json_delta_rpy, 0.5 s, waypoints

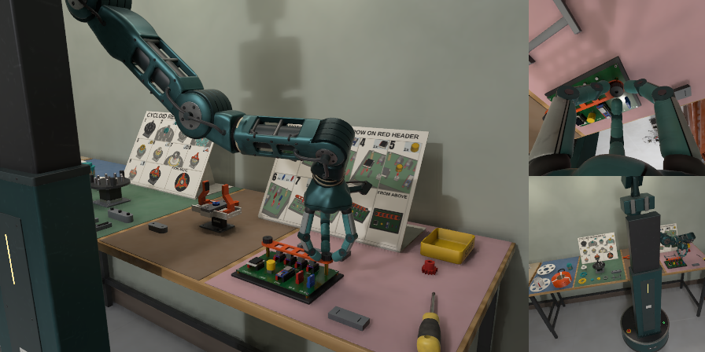R 187 -477 64, -1 0 -100, -88 -47 0, 26, tips 0 -21 152, 18 10 152, -18 11 152. Base. Camera -536 -793 414, 82 52 -24, 53 -85 -2

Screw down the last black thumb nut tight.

{"arm": {"position": {"x": 0.5, "y": -0.3, "z": -1.6}, "rotation": {"roll": -0.1, "pitch": -0.1, "yaw": 5.9}, "grip": 0.11, "thumb": {"thumb_x": 0.0, "thumb_y": 4.0, "thumb_z": 0.0}, "index": {"index_x": -3.1, "index_y": -1.2, "index_z": 0.2}, "middle": {"middle_x": 5.8, "middle_y": -3.0, "middle_z": 0.1}}}
